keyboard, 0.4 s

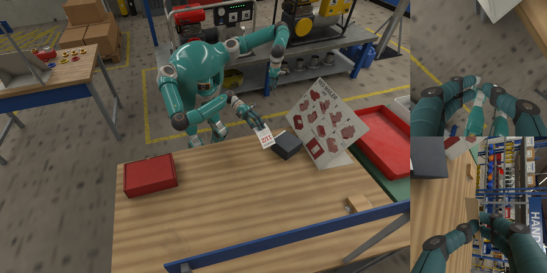R 208 810 787, 58 26 -78, 15 -97 -21, 0, tips 0 -6 144, 12 6 147, -12 6 146. L 347 848 1161, 1 100 -1, -52 0 -86, 8, tips 0 13 145, 12 -11 147, -12 -12 147. Base. Camera 1812, -6 73 68, 100 8 0

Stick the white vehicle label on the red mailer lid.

B -12 -59 -7.7
